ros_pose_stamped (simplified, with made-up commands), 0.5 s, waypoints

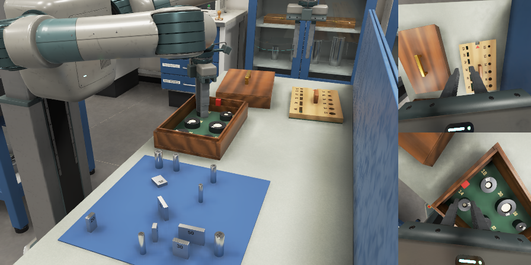R 436 111 23, 0 0 -100, 62 -78 0, 34. L 706 402 166, 0 0 -100, 100 8 0, 32. Base. Camera 788 -891 484, -30 84 -45, 94 34 0
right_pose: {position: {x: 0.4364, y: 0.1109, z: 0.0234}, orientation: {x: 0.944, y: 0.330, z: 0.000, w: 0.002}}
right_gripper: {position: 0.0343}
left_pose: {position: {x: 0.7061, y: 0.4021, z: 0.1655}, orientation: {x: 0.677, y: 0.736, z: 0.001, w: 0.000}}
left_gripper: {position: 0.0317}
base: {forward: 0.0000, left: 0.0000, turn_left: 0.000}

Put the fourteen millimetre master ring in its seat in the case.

right_pose: {position: {x: 0.4364, y: 0.1105, z: 0.0225}, orientation: {x: 0.944, y: 0.330, z: 0.000, w: 0.002}}
right_gripper: {position: 0.0443}
left_pose: {position: {x: 0.7059, y: 0.4023, z: 0.1656}, orientation: {x: 0.680, y: 0.733, z: 0.001, w: 0.000}}
